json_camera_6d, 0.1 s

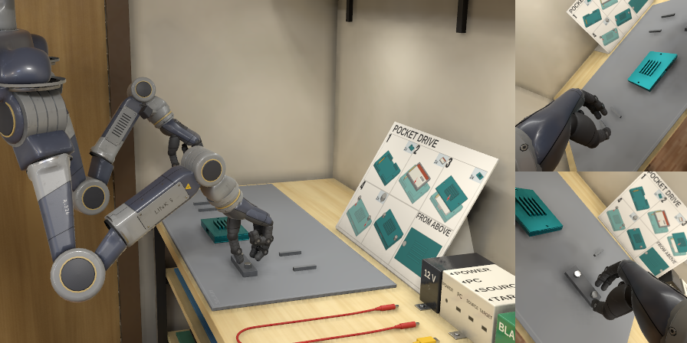R -20 172 1461, 0 97 24, 81 -14 57, 24, tips 15 28 124, 24 66 125, 6 67 125, -10 40 66, -22 39 60. L -187 -3 1869, 0 97 24, -100 -1 3, 23, tips 15 -28 124, 24 -66 125, 6 -66 125, -10 -40 66, -22 -39 60. Base. Camera 575, 0 -97 -25
{"right": {"position": [-0.020, 0.172, 1.461], "rotation": [-0.589, -0.199, 0.783, 0.808, -0.139, 0.572], "gripper": 0.024, "thumb": [0.015, 0.028, 0.124], "index": [0.024, 0.066, 0.125], "middle": [0.006, 0.067, 0.125], "ring": [-0.010, 0.040, 0.066], "little": [-0.022, 0.039, 0.060]}, "left": {"position": [-0.187, -0.003, 1.869], "rotation": [-0.028, 0.244, -0.969, -1.000, -0.006, 0.027], "gripper": 0.023, "thumb": [0.015, -0.028, 0.124], "index": [0.024, -0.066, 0.125], "middle": [0.006, -0.066, 0.125], "ring": [-0.010, -0.040, 0.066], "little": [-0.022, -0.039, 0.060]}, "base": [0.000, 0.000, 0.000]}

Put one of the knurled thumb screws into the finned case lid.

{"right": {"position": [-0.021, 0.181, 1.465], "rotation": [-0.589, -0.199, 0.783, 0.808, -0.139, 0.572], "gripper": 0.024, "thumb": [0.015, 0.027, 0.124], "index": [0.024, 0.066, 0.125], "middle": [0.006, 0.067, 0.125], "ring": [-0.010, 0.040, 0.066], "little": [-0.021, 0.039, 0.060]}, "left": {"position": [-0.187, -0.003, 1.869], "rotation": [-0.027, 0.244, -0.969, -1.000, -0.006, 0.027], "gripper": 0.024, "thumb": [0.015, -0.028, 0.124], "index": [0.024, -0.066, 0.125], "middle": [0.006, -0.067, 0.125], "ring": [-0.010, -0.040, 0.066], "little": [-0.021, -0.039, 0.060]}, "base": [0.000, 0.000, 0.000]}
